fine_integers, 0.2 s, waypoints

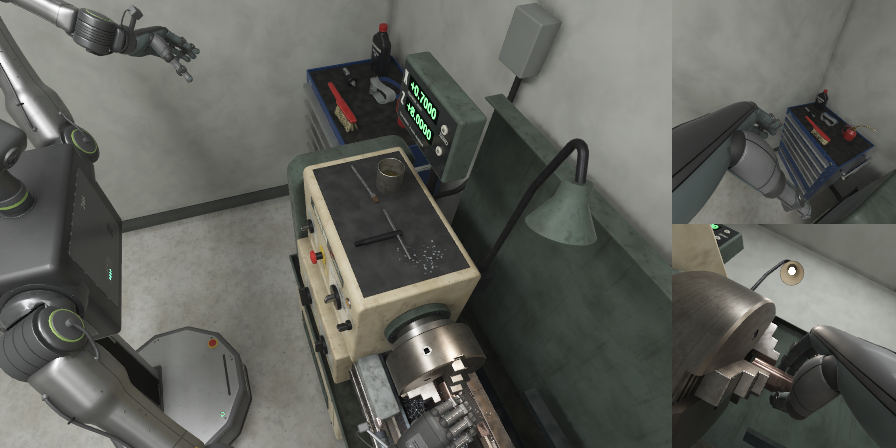R 836 -549 1086, 90 23 -38, 38 5 92, 31, tips 17 28 148, 24 77 149, 5 77 149, -14 75 144, -33 75 129. L 431 411 1470, 65 -15 -74, -20 -98 2, 114, tips 18 13 147, 25 -124 148, 5 -124 149, -15 -125 145, -33 -123 122. Camera 494 -692 2075, 19 59 -79, 95 -31 1
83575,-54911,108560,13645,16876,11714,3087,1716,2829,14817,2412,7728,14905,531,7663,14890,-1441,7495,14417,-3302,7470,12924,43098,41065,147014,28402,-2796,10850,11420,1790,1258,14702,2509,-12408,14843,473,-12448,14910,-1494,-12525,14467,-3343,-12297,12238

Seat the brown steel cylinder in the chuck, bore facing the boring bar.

83471,-54327,108778,13646,16860,11738,1584,2155,6825,13370,2387,5960,14349,523,7097,14673,-1402,7123,14298,-3290,7454,12920,43018,41107,147024,28382,-2787,10871,11420,1790,1258,14702,2509,-12407,14843,473,-12448,14911,-1495,-12525,14467,-3343,-12297,12238
